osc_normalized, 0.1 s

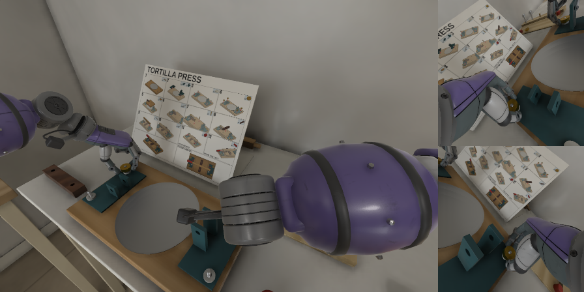R 430 48 54, 0 -1 -100, 99 10 0, 24, tips 7 25 123, 25 65 125, 5 63 125, -10 44 55. L 527 395 54, -1 1 -100, -69 73 1, 26, tips 20 -24 124, 25 -67 126, 4 -64 124, -10 -43 56. Base. Camera 179 23 445, 78 20 -59, 25 -97 0

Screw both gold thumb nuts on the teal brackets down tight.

[-0.003, -0.001, 0.002, -0.004, -0.001, 0.229, 0.22, 0.013, 0.003, 0.003, 0.000, 0.000, 0.000, 0.000, 0.000, 0.000, 0.000, -0.001, 0.014, 0.000, 0.000, 0.000, -0.004, -0.003, 0.227, 0.24, -0.010, -0.004, 0.003, 0.000, 0.000, 0.000, 0.004, -0.010, 0.003, 0.000, 0.001, 0.011, 0.000, 0.000, 0.000]
